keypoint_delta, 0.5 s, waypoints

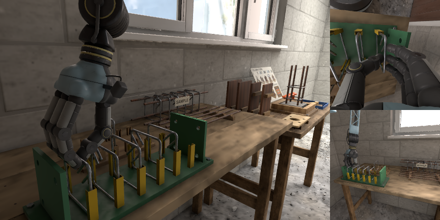R -172 195 411, -20 95 -22, -67 -30 -68, 2, tips 0 -14 176, 30 11 178, 0 12 178, -30 12 178. Camera 318, 0 25 97, 100 -2 0

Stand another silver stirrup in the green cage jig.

R500500500509504510491495491t500492500i500507500m500507500r500507500
